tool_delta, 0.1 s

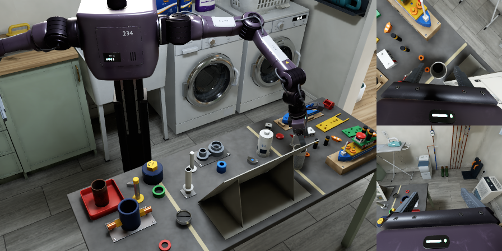R -586 630 801, 44 52 -73, -86 0 -51, 110. L 491 954 1117, 36 92 -13, -34 0 -94, 76. Base. Camera 1107, 1 62 78, 100 -1 0

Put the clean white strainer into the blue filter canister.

R500500500500500500500 L499501501 B500500500
